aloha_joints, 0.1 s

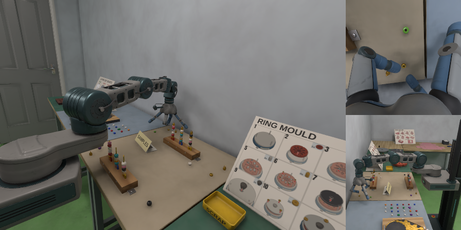R joints -6 -14 75 27 -1 79 -14, 738 214 31, -1 0 -100, 82 58 -1, 23, tips 0 -21 128, 124 0 138, 0 21 128, -124 0 138. Torso joints 572. Base. Camera 79 -560 442, 64 71 -31, 76 -65 7
[-0.112, -0.250, 1.310, 0.468, -0.014, 1.371, -0.240, 0.14, 0.000, -0.021, 0.128, 0.124, 0.000, 0.138, 0.000, 0.021, 0.128, -0.124, 0.000, 0.138, 0.572, 0.000, 0.000, 0.000]

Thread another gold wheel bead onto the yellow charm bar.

[-0.112, -0.255, 1.316, 0.468, 0.007, 1.357, -0.255, 0.14, 0.000, -0.021, 0.128, 0.123, 0.000, 0.139, 0.000, 0.021, 0.127, -0.124, 0.000, 0.139, 0.572, 0.000, 0.000, 0.000]
